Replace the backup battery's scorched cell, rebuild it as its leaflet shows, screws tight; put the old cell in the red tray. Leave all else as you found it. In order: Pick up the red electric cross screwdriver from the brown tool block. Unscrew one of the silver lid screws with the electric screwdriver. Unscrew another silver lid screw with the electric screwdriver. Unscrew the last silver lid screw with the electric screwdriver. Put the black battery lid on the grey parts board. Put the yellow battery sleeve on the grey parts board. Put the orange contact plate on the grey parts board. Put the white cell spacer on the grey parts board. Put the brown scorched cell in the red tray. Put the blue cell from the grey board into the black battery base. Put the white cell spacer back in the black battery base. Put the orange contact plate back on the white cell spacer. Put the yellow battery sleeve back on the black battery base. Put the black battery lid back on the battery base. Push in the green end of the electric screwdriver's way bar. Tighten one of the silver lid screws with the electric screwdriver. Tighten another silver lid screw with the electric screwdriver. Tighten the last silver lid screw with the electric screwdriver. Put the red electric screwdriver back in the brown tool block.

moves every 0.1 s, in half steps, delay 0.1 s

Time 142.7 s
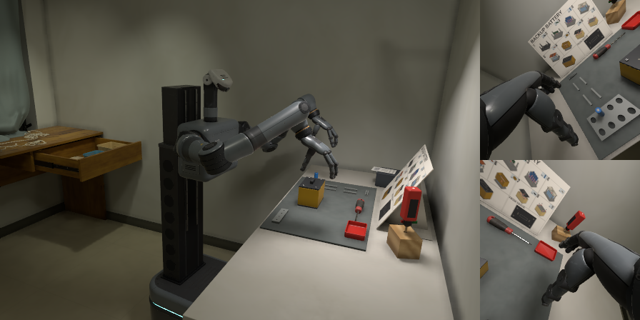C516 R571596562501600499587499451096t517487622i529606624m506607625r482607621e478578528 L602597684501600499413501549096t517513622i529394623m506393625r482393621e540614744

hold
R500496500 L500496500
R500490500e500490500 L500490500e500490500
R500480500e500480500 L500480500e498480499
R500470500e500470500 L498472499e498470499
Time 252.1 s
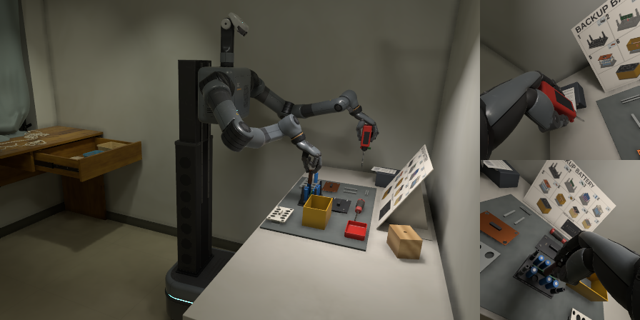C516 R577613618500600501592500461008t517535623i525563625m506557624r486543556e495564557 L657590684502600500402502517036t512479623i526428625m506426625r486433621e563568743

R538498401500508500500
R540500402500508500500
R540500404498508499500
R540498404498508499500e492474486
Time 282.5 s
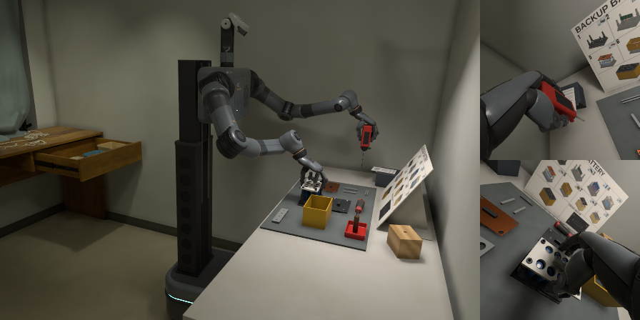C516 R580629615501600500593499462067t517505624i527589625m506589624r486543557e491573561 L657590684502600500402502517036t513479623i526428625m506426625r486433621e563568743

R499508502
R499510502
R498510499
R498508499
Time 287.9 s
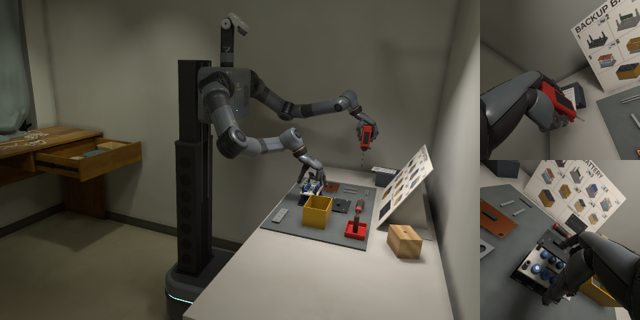C516 R581625616502600500592498461069t517489622i529604624m506544575r487540566e492572562 L656590684502600500402502517036t513479623i526428625m506426625r486433621e563568743

R556488571498512499500t500514495i499491500e573520565
R560498577499512497500t500511490i499494499e574518576
R559500579499512497500t501512485i500493493e570512579
R558498576500512496500t500511489i499491489e567504582
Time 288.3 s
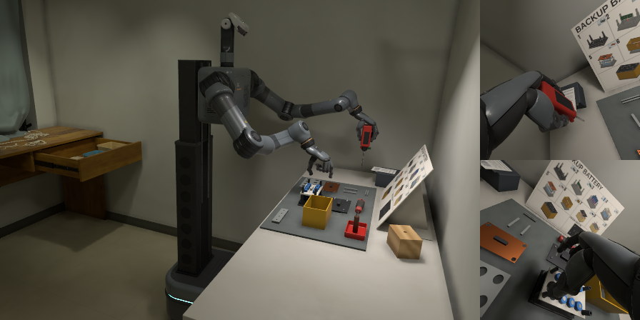C516 R592621631503600499589497454044t517507619i528591626m506544575r487540566e508576575 L657590684502600500402502517036t513479623i526428625m506426625r486433621e563568743

R558498576500512496500t500511494i499489485
R558498576499510497500t500510498i500490489
R555504575499510497500t500512499i499490494
R545530560500510496500i499490498
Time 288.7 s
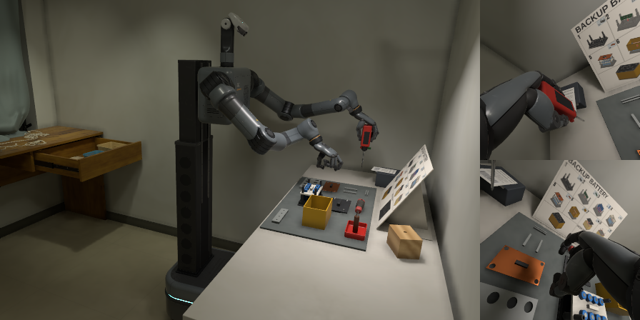C516 R606621648504600498584495446023t517521608i527577611m506544575r487540566e522576594 L657590684502600500402502517036t513479623i526428625m506426625r486433621e563568743

R531558542500506496500t500501500i499489500
R515580521t500502500i499495500e504504545
R504586506501500498500t500496500i500496500e495508528
R499556497t500499500i500498500
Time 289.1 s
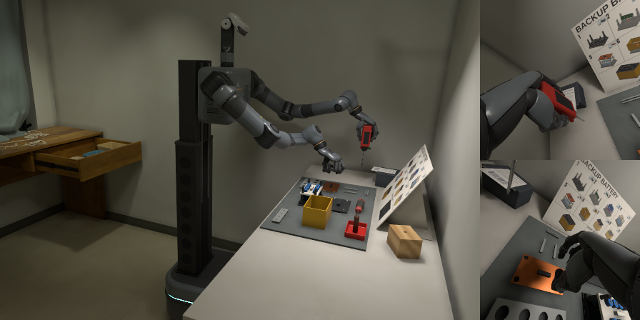C516 R613633658505600497581494442010t517528608i526565609m506544575r487540566e526575610 L657590684502600500402502517036t513479623i526428625m506426625r486433621e563568743

R497520497t500501500
Rt500500499
Rt501504498i500495498m500500498r500500499
Rt500500499i500499500m500500499r500500501
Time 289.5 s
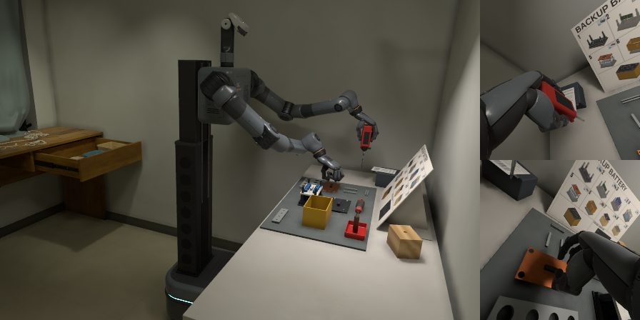C516 R613640658506600497581494442009t517528608i525563609m506544575r487540566e525576612 L657590684502600500402502517036t513479623i526428625m506426625r486433621e563568743

R500500500t500503500i500497499m500500498r500500499
Rt499500501i500502501m500500501r500500501
Rt500500501
R498502499
